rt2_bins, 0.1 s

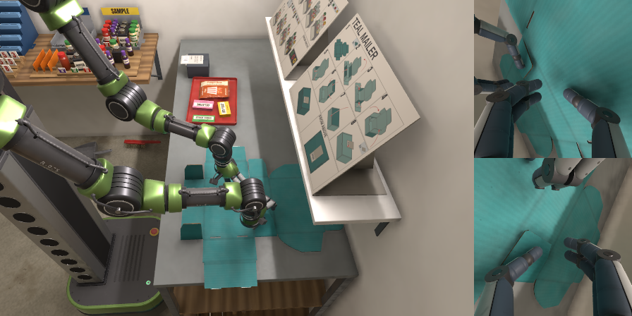R 671 -121 862, 47 46 -75, 53 53 66, 33, tips 0 -25 145, 12 25 146, -12 25 147. L 594 -37 853, 47 -46 -76, -53 54 -66, 33, tips 0 25 145, 12 -25 147, -12 -25 147. Base. Camera 517 -656 1806, 6 64 -77, 100 -6 2

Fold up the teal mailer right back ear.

0 128 120 140 128 128 128 185 128 128 128 128 128 128 128 128 128 128 128 128 128 128 128 163 128 128 128 128 128 128 128 128 128 128 128 128
